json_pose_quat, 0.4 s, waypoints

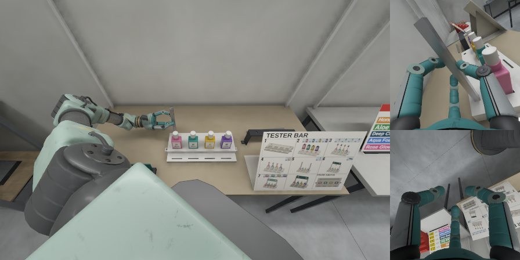R 334 -458 1219, 0 0 -100, 42 91 0, 44, tips 0 -30 147, 26 15 146, -26 16 147. L 409 456 986, 63 -78 -1, -78 -63 -1, 26, tips 0 11 148, 21 -15 147, -22 -15 147. Base. Head 38 50. Camera 85 48 1517, 51 40 -76, 61 -79 0
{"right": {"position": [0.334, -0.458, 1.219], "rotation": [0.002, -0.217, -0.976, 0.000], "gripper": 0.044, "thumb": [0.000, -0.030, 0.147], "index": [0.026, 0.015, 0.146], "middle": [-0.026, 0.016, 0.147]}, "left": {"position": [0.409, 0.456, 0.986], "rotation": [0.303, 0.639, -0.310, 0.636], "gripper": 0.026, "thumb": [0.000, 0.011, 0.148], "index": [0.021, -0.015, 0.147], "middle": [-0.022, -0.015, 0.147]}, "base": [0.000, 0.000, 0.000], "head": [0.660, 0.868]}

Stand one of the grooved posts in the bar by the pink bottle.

{"right": {"middle": [-0.026, 0.015, 0.147]}, "left": {"position": [0.408, 0.455, 0.982], "rotation": [0.300, 0.640, -0.306, 0.637], "gripper": 0.012, "thumb": [0.000, -0.006, 0.139], "index": [0.018, -0.005, 0.144], "middle": [-0.020, -0.004, 0.145]}}
